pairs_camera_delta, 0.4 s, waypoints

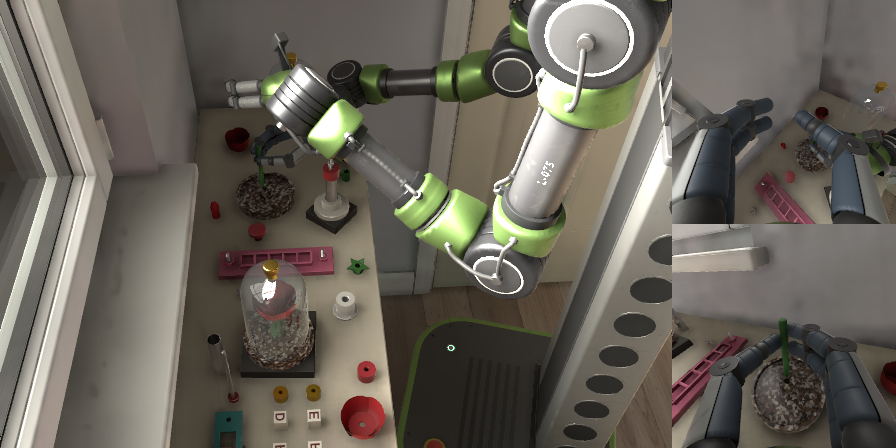R -140 -128 1395, -88 46 -13, -43 -66 61, 3, tips 0 -10 145, 12 10 146, -12 10 146. L -145 -219 1192, -68 -14 72, 72 -32 61, 24, tips 0 21 146, 12 -20 146, -12 -20 146. Base. Camera 1795, -1 -67 -74

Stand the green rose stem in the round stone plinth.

R: position x=+5 y=+4 z=+4 rotation rx=+1.4 ry=+0.0 rz=-0.1 grip=-3 thumb thumb_x=+0 thumb_y=+8 thumb_z=-4 index index_x=+0 index_y=-7 index_z=-3 middle middle_x=+0 middle_y=-7 middle_z=-3 | L: position x=+0 y=+0 z=+0 grip=+1 thumb thumb_x=+0 thumb_y=+0 thumb_z=+0 index index_x=+0 index_y=+0 index_z=+0 middle middle_x=+0 middle_y=+0 middle_z=+0 | base forward=+0 left=+0 turn_left=+0.0
